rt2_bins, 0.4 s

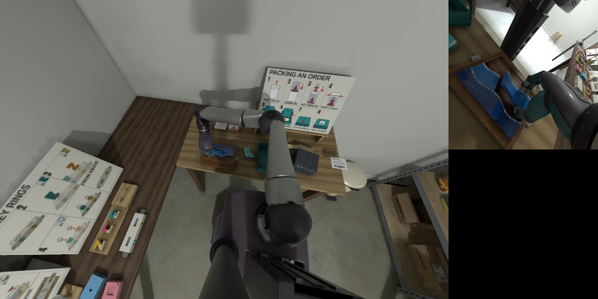R 397 318 851, 0 -1 -100, -94 -33 0, 37, tips 14 19 124, 24 72 125, 6 72 125, -10 43 56, -22 42 51. Base. Camera 7 167 1629, 47 8 -88, 18 -98 0

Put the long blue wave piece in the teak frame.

0 127 127 128 128 128 128 195 128 128 128 128 128 128 128 128 128 128 128 128 128 128 128 128 128 128
